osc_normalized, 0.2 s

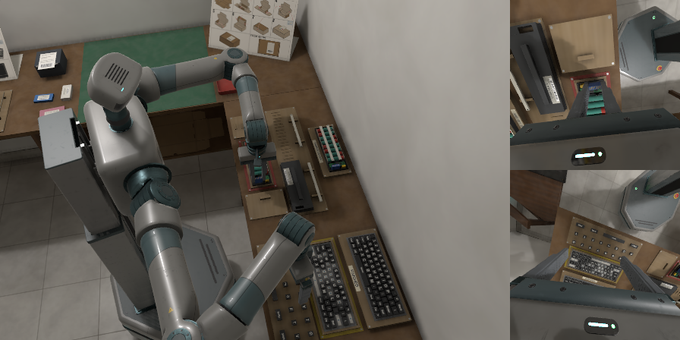R 356 -531 1050, 0 0 -100, 0 100 0, 128. L 448 -46 851, -1 0 -100, -98 21 0, 29. Base. Camera 120 -959 2191, 20 57 -80, 93 -37 -4

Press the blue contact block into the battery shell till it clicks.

[0.000, -0.002, -0.001, 0.000, 0.000, 0.000, -1.00, -0.001, -0.001, -0.007, 0.000, 0.000, 0.000, 1.00, 0.000, 0.000, 0.000]
